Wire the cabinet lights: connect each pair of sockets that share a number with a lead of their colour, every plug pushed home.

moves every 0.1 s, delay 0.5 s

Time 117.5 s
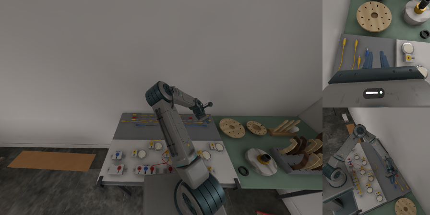C544 R593670387567575499509490401021e497575344

R501505502501501499500
hold
hold
R500500499
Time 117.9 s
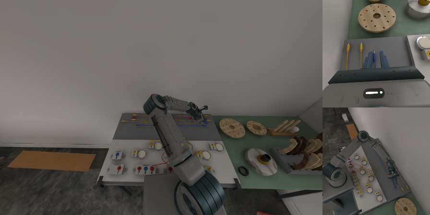C544 R595680393574568499500499400021e492594349

R500503499
R501507500
R502512501
R502518501500499500500
R502520501
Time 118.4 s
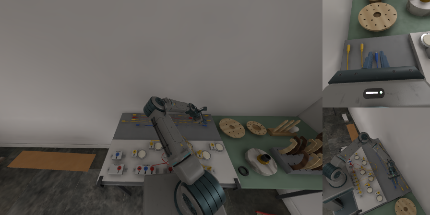C544 R596681394574567499499500400021e492596349

R502519501500499500500
R501515501
R500512500
R500508500
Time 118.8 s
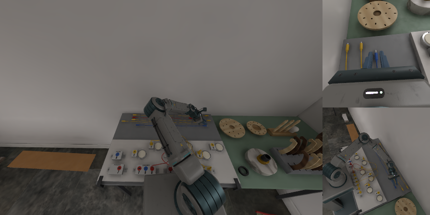C544 R596685394574567499499500400021e493599350

R500505500
R500503500
hold
hold
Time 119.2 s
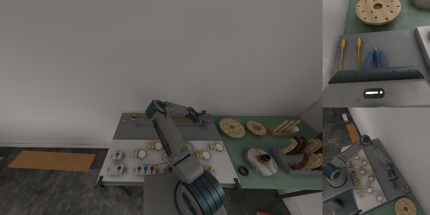C544 R597692394574567500500500400021e494604351

R502501500
R503501500
hold
R503501500
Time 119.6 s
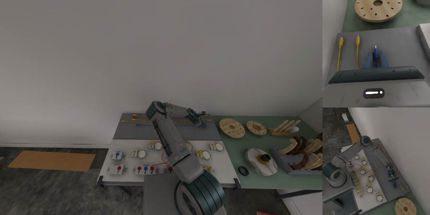C544 R597694394575567500500500400021e494606352

R503501499500500500479
hold
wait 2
R501500500
R501496500
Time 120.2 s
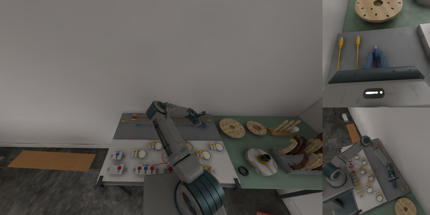C544 R597694395574567500500500400021e495605352

R500489500
R497478498499498502500
R493470496497496504500
R488463493494494506500
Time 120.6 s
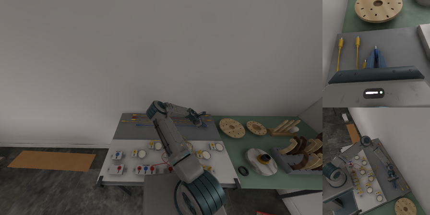C544 R597694394574567500500500400011e495605352

R483461490491492508500
R478461487490490510500
R474465483489489511500
R469470480488489512500
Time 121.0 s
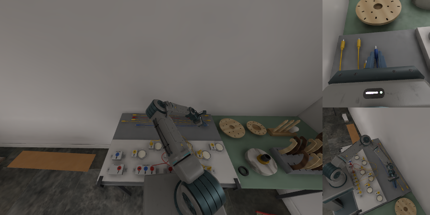C544 R597688394573568501502499400011e495596350

R466475479488489512500
R463480477489489511500
R462483475489489511500
R460485475488489511500
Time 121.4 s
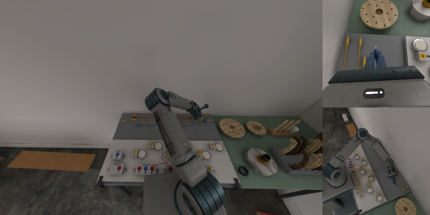C544 R589672389564577500515487402011e497572342

R460487475488489512500
R459492474489489512500
R458496473489489512500
R457498472488489511500
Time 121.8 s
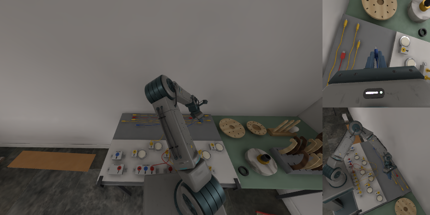C544 R574662380551586496534476409011e500554329

R457499473488489511500
R457500473488489511500
R457501472489489512500
R457502472489489512500
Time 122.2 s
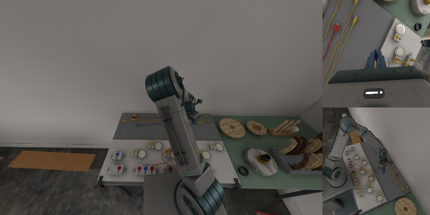C544 R557658369537592489553469421011e504543318

R457502472489490512500
R457503473488489511500
R457503473488489511500
R457504472488489512500
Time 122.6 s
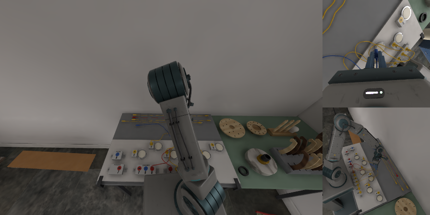C544 R539658357525594478570467436011e506537312

R457505471489489512500
R456507471489489512500
R455510472488489511500
R456512472488490511500e484512510
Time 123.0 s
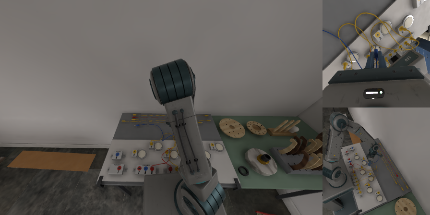C544 R521659346514593466584470454011e506536309

R457513473489490511500
R461514474490490511500
R465516477491491510500
R471517482492493508500
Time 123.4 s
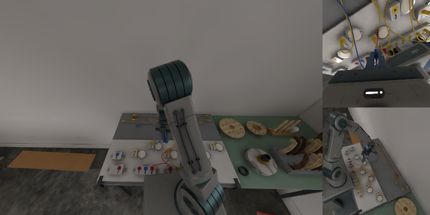C544 R503661334506588453594479473011e503538311

R477516485494494507500
R484513490496496505500
R490509493497498503500
R495504497498499502500
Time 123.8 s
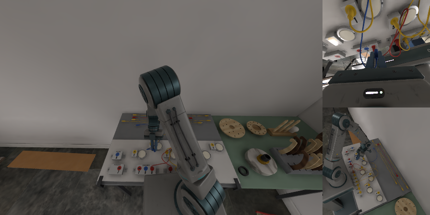C544 R486667322501580440599491490011e497544316

hold
R500500500
hold
R500500499
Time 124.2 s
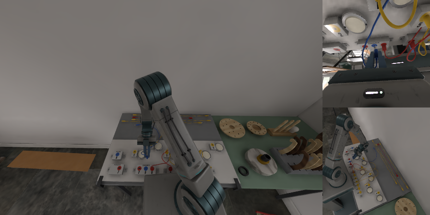C544 R477674317499575434600499498011e493550320

R501501495
R501503490
R500505484
R499507480
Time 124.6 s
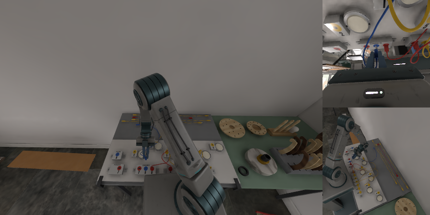C544 R476674316499574433600500498011e493550321

R499508481
R500508485
R500507491
R500507496
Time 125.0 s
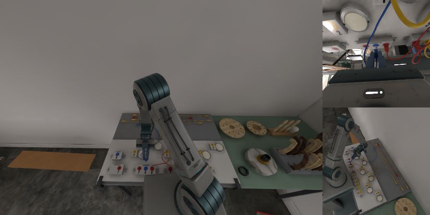C544 R476676312499574433600500498011e492550320

R500507499
R500506500
R500507500
R500509500
